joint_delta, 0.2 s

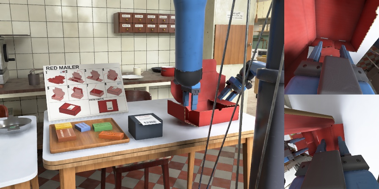R joints 16 5 87 38 -91 -20, 494 -193 844, 20 59 -78, 14 -81 -57, 42. L joints -28 7 93 0 -100 -55, 434 30 842, 1 0 -100, -99 -13 -1, 60. Torso joints 736. Base. Camera -669 563 1165, 94 -25 -22, -26 -97 0

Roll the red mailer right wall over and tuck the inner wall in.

R445452569400590524499 L506501478505514496502 T499 B500500500
